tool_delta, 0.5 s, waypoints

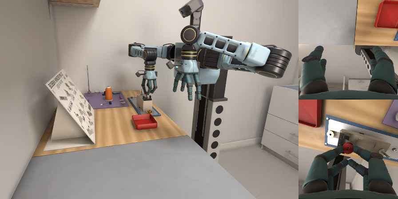R 5 283 1096, 0 100 0, -53 0 85, 15, tips 18 -16 130, 19 15 130, -19 6 127, -19 -6 127. L 153 187 725, 0 100 0, -31 0 95, 112, tips 19 66 131, 19 -66 131, -19 -66 131, -19 66 131. Base. Camera 406, 1 29 96, 100 -2 0

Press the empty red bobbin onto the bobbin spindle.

R501500512500500500485t500511496i500482492m500494498r500506497 L500501500500500500500 B500500499
